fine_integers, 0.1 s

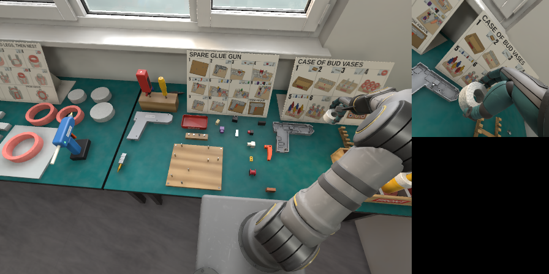R 509 -301 204, 0 0 -100, 99 -17 0, 52, tips 14 7 105, 18 71 105, 3 71 105. Base. Head 4 57. Camera 9 163 769, 54 4 -84, 7 -100 0
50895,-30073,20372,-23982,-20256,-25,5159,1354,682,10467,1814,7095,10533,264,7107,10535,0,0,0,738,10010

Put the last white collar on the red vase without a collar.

46320,-35433,21204,-25240,-18632,26,3674,1255,1382,10467,1796,6674,10519,347,6849,10463,-14,12,0,731,10010
